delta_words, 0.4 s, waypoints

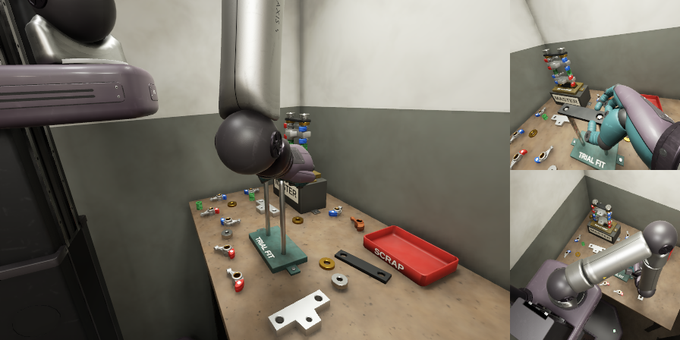R 42 168 473, -21 68 70, 91 -13 40, 13, tips 18 26 108, 17 64 109, 6 46 62, -10 43 56, -22 42 51. Base. Camera 372, -2 30 95, 100 6 0

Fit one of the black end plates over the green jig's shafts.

R down 121 near 1 tipaway 0 close 13t500516492i504481489m500499500r500500500l501499501
